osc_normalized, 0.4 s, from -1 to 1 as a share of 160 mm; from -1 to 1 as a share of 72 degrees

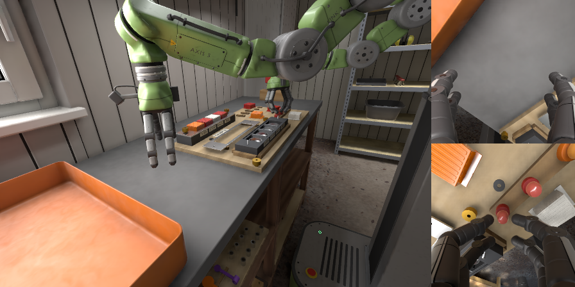R 394 -74 918, -15 15 -98, -72 -70 0, 25, tips 18 -20 147, 18 20 146, -18 20 146, -18 -20 146. L 488 519 967, 0 0 -100, 69 -72 0, 126, tips 18 74 147, 18 -74 147, -18 -74 147, -18 74 147. Base. Camera 144 801 1152, 52 -75 -40, -83 -55 -6

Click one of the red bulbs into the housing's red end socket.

[0.003, 0.000, -0.016, 0.000, 0.000, 0.000, 0.70, 0.000, 0.032, 0.000, 0.000, -0.032, 0.000, 0.000, -0.026, 0.000, 0.000, 0.022, 0.000, 0.000, 0.000, 0.000, 0.000, 0.000, 0.000, -1.00, 0.000, 0.000, 0.000, 0.000, 0.000, 0.000, 0.000, 0.000, 0.000, 0.000, 0.000, 0.000, 0.000, 0.000, 0.000]
